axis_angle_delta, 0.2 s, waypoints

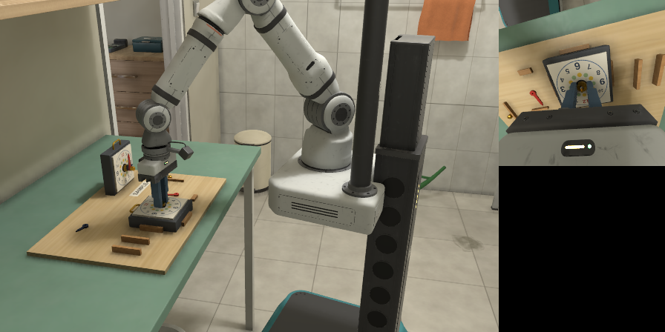R 370 396 64, 0 0 -100, -9 100 0, 19. Camera -309 1289 626, 40 -83 -39, -90 -43 -1

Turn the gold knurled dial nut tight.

position: 0.0 0.0 0.0; rotation: 0.00 0.00 -1.00 26.0; gripper: 0.0
